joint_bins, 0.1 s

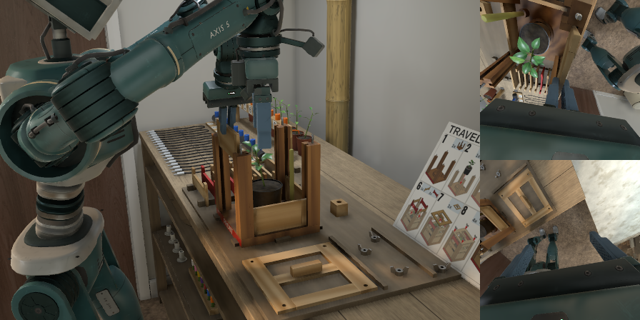R joints 125 56 -97 96 113 -110 43, 423 -300 396, -1 0 -100, 0 -100 0, 110. L joints 123 27 -108 111 118 -93 4, 362 119 283, -8 25 -97, -95 -30 0, 7. Torso joints 470. Base. Camera 375 -1131 638, 1 94 -33, 100 -3 -4

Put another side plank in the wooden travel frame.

128 128 128 128 128 128 128 255 124 126 123 133 119 135 134 17 128 128 128 128
